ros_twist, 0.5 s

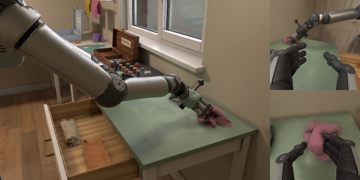R 812 -115 809, 74 0 -67, 0 -100 0, 41, tips 0 -30 145, 23 29 146, 0 28 146, -23 28 147. L 559 134 877, 26 -96 -5, -97 -26 1, 46, tips 0 32 144, 23 -31 146, 0 -31 146, -23 -31 146. Base. Camera 130 -896 1327, 37 84 -39, 91 -41 -1

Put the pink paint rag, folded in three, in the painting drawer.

right_twist: {linear: {x: 0.000, y: 0.000, z: 0.000}, angular: {x: 0.00, y: 0.00, z: 0.00}}
right_gripper: {position: 0.026}
right_thumb: {thumb_x: 0.000, thumb_y: 0.013, thumb_z: 0.000}
right_index: {index_x: 0.000, index_y: -0.011, index_z: 0.000}
right_middle: {middle_x: 0.000, middle_y: -0.011, middle_z: 0.000}
right_ring: {ring_x: 0.000, ring_y: -0.017, ring_z: 0.000}
left_twist: {linear: {x: 0.000, y: 0.000, z: 0.000}, angular: {x: 0.00, y: 0.00, z: 0.00}}
left_gripper: {position: 0.046}
left_thumb: {thumb_x: 0.000, thumb_y: 0.000, thumb_z: 0.000}
left_index: {index_x: 0.000, index_y: 0.000, index_z: 0.000}
left_middle: {middle_x: 0.000, middle_y: 0.000, middle_z: 0.000}
left_ring: {ring_x: 0.000, ring_y: 0.000, ring_z: 0.000}
cmd_vel: {linear: {x: 0.000, y: 0.000}, angular: {z: 0.000}}
